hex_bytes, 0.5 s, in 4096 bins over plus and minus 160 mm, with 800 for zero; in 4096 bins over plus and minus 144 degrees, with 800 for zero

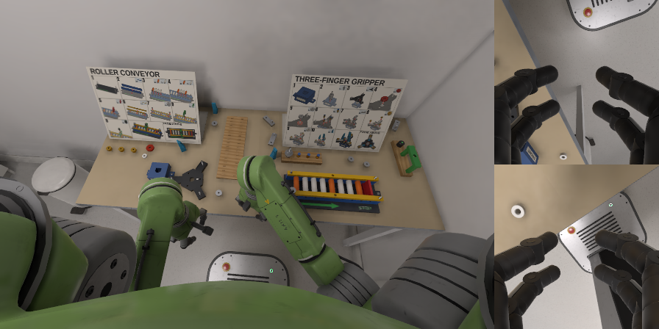R 25 683 207, 1 100 -1, 80 -1 -60, 33, tips 18 -24 146, 18 25 147, -18 25 146, -18 -25 146. L -165 651 134, 1 100 1, -42 1 -91, 33, tips 19 24 147, 18 -25 146, -18 -24 146, -18 24 147. Base. Camera 803, 0 88 47, 100 0 0

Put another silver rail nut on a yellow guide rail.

7D64439168028035D6BD08008008008008008008008008008008008007F87FC803800800800BBA800800800800800800800800800800800800800800800
